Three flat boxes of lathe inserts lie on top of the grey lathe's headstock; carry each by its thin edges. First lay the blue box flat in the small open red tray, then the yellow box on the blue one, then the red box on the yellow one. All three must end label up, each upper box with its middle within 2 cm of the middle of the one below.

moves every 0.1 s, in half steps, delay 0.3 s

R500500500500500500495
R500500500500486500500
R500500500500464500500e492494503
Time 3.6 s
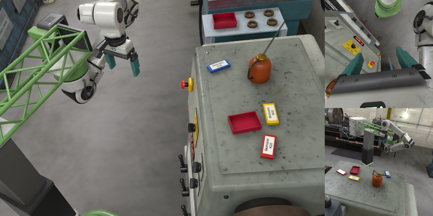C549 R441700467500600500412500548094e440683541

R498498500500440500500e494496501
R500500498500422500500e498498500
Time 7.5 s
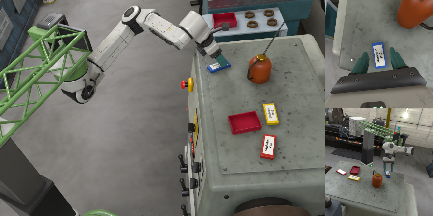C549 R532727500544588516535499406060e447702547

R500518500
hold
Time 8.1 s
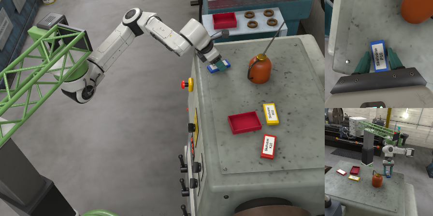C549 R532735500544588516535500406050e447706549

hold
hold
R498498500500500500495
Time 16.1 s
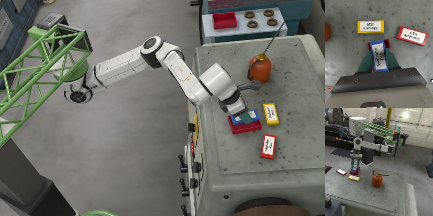C549 R545727425546588507514501401039e470699488

hold
hold
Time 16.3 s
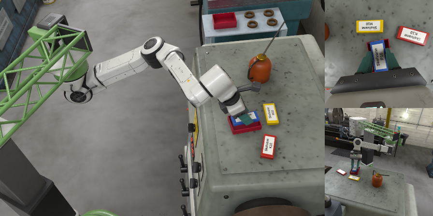C549 R546728424546588507514500401039e470700488

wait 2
R500506502498500500500
R498516500
R500522500
R498522498500502498500
R500518500
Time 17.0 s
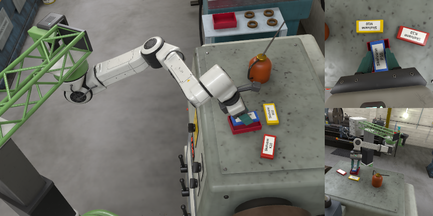C549 R545728424546588507514500401039e470700488

R500514500
hold
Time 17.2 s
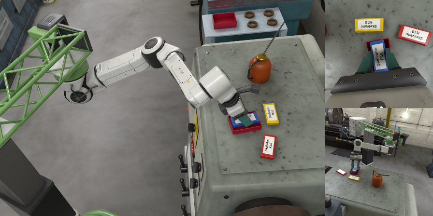C549 R545731424546588506514500401039e471701489

R498502500
hold
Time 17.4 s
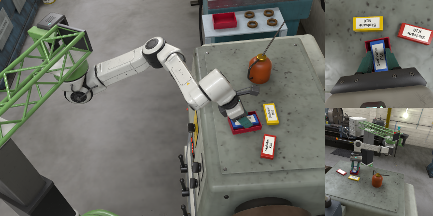C549 R545733424547588506514500401039e471702490

hold
hold
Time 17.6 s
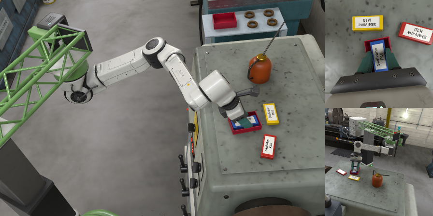C549 R545734424547588506513500401039e471702490

R500502500500500500510
R500502500500500500503
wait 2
R500500500
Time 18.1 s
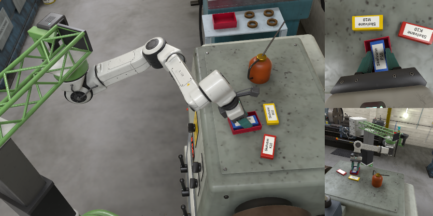C549 R545734424547588506513500401039e471702490

hold
hold
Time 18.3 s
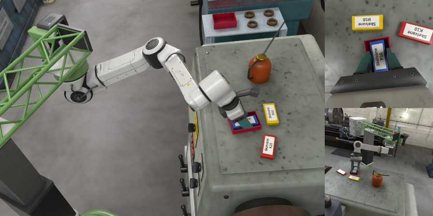C549 R545734424547588506513500401045e471702490

hold
hold
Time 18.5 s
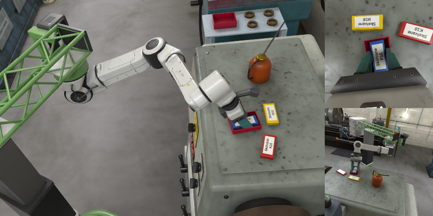C549 R545734424547588506513500401042e471703490

R500490500
R500478500
R500462500
R504454501
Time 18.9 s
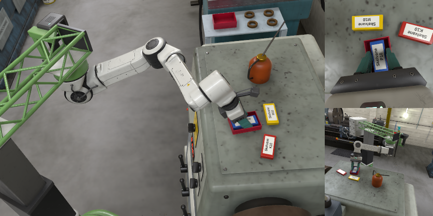C549 R545734424547588506513500401042e471703490

R527462508501506492500
R556478518502512486540
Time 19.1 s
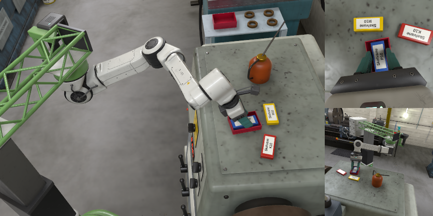C549 R546731425547588506513500401042e471702490

R577494525500514482540
R583504526501516480540
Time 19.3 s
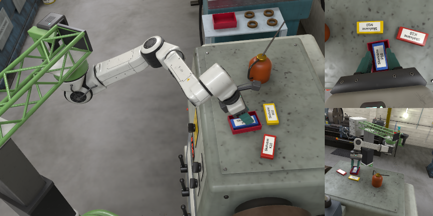C549 R546726425547588506513500401042e470699488

R578508523501514480540
R566508521500512484540
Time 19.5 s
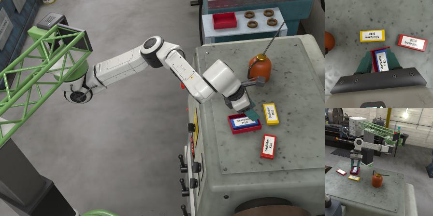C549 R553724427552585504508500400042e470699488

R543510512500510488540
R523514507501506492535
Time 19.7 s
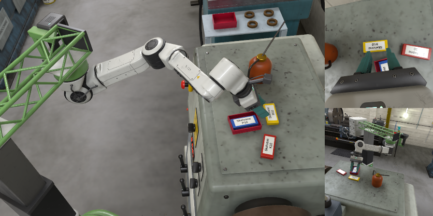C549 R562725429558581501502500400046e471702489

R510512503
R504504501
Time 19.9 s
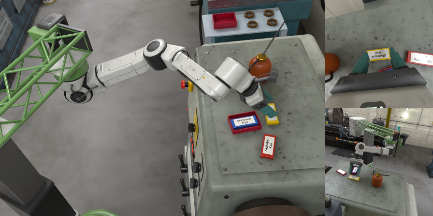C549 R568726431563578499498500400064e472704489

hold
hold
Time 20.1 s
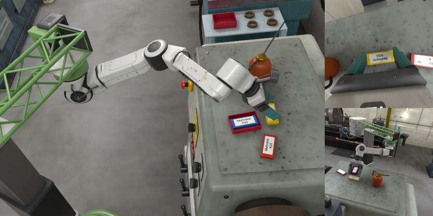C549 R570728432564577498497500400082e472705490

hold
hold
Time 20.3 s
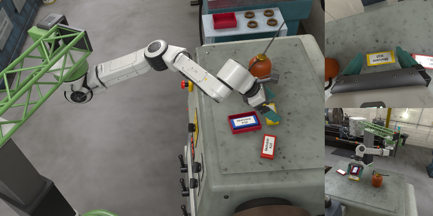C549 R571728432564576498497500400094e473706490

R498506500
R498512500
R500518500
R500520500
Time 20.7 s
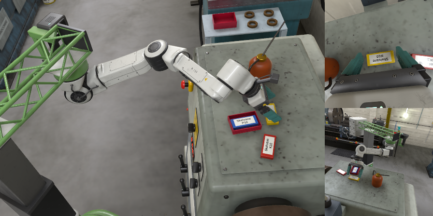C549 R571728432564576498497500400094e473706490

R500520500
R500514502
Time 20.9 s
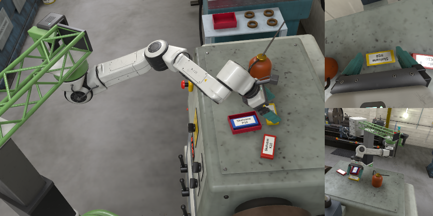C549 R570730432564576498497500400094e473706491

R498508500
hold
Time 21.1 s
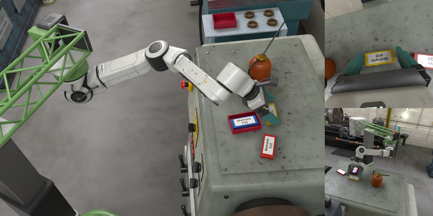C549 R570732432564576498497500400094e473707492

hold
R500498500500502502495
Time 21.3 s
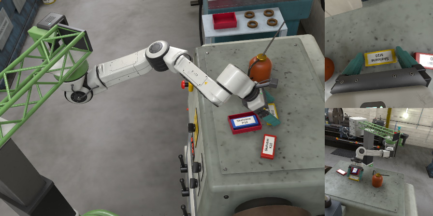C549 R571733432564576498497500400094e473708492

hold
R500498500498500500500
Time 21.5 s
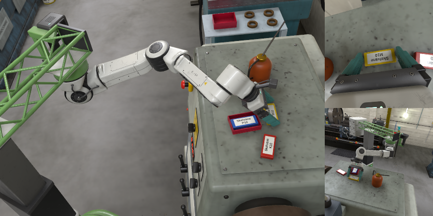C549 R570734432564576498497500400094e473708493

hold
hold
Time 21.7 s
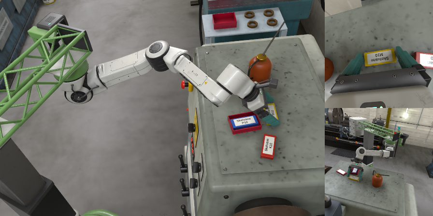C549 R570733432564577497496500400094e473708492

R500500500500500500495
hold
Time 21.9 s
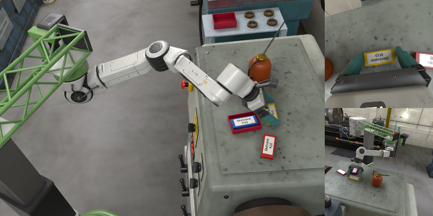C549 R570733432564577497496499400091e473708493

hold
hold
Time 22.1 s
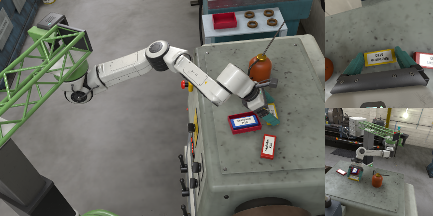C549 R570733432564577497496499400090e473708493

hold
hold
hold
R500500498
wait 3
R500484500
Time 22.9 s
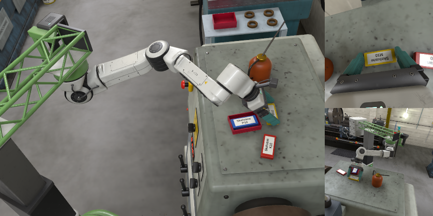C549 R570733432564577497496499400089e473708493

R498466498500502500500
R492452497500510500500
R487454494502518500500
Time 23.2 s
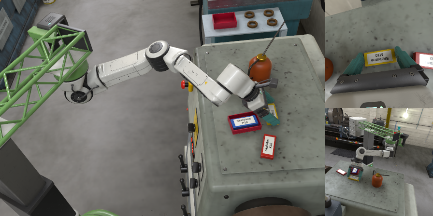C549 R570733432564577497496499400089e473708492

R483468494500528500500
R477482489500536500500
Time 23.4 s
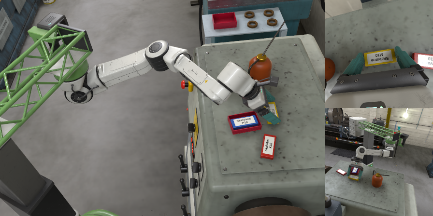C549 R571730432564577497496499400089e473707492

R477492493500538500500
R475496491500538500500
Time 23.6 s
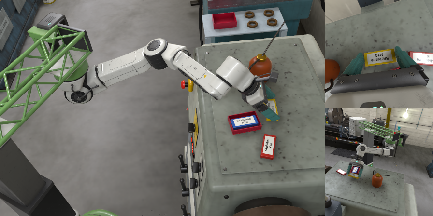C549 R569726431564577493490500401089e472705492

R475496489500538500500
R475498491500538500500
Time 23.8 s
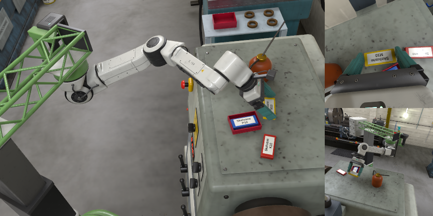C549 R567724430562577485477500403089e472704496

R475500491500538500500
R475500491500538500500
